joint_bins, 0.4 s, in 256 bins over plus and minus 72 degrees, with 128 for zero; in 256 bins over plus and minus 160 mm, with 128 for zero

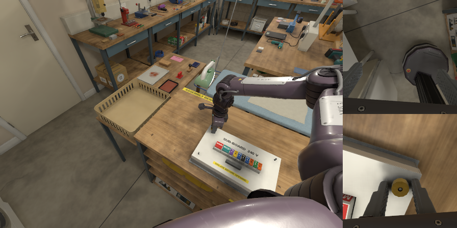R joints 90 58 -121 82 -59 4 -124, 483 -402 949, -1 0 -100, 86 -52 0, 34. L joints 4 127 -7 117 -69 32 132, 367 430 1221, 0 0 -100, 22 -98 0, 110. Torso joints 888. Base. Head -21 49. Camera 128 -28 1596, 62 -23 -75, -35 -94 0

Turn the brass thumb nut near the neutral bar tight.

128 128 128 128 128 128 128 35 128 128 128 128 128 128 128 255 128 128 128 128 128 128
